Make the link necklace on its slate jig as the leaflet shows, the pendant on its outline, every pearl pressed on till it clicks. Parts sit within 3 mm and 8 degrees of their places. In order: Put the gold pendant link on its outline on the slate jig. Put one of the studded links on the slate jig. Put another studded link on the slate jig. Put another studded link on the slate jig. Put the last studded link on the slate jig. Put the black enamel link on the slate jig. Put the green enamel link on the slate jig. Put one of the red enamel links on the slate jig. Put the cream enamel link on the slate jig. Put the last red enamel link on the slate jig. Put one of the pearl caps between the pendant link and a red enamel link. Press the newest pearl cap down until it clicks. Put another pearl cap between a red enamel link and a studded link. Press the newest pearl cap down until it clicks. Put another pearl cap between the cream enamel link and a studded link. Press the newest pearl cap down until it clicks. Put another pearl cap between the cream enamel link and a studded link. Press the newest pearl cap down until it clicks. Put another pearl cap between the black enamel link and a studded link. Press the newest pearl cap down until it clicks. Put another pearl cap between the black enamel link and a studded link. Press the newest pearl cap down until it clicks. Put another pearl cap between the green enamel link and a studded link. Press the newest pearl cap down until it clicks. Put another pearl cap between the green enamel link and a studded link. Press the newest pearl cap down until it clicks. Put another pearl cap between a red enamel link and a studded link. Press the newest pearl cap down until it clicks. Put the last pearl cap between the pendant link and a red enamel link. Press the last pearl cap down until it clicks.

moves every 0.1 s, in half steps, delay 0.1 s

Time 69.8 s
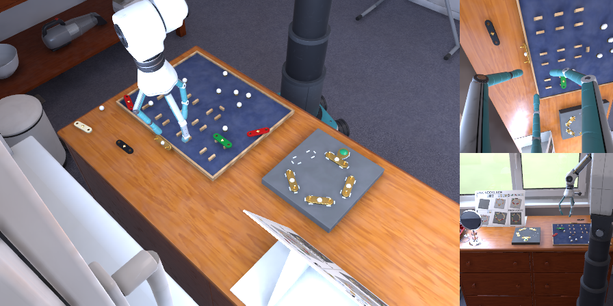C551 R465684414511599503599489508069t500459700i535520700m465521700e441541471

R448512515496448508500
R452522515494448508500
R456530515494448508500
R464542513494448508500
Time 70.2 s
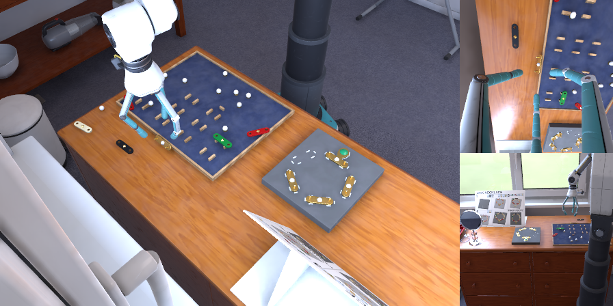C551 R455687416505600503591494541069t500459700i535520700m465521700e441541471

R474548510494450506500
R486550508494460504500
R494546506494472504500
R500530506496484502500
